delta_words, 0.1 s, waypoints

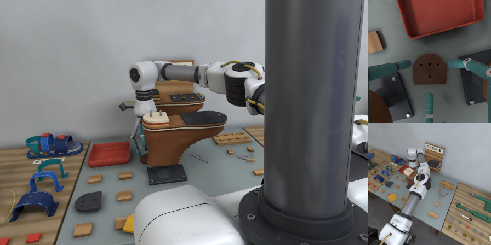R -141 438 803, 0 100 0, 54 0 84, 78, tips 0 -46 200, 39 23 199, -39 23 200. Base. Camera 485, 0 38 93, 100 0 0

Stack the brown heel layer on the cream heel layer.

R right 2 down 3 tipaway 0 close 1t500501500m500499500 B500500500
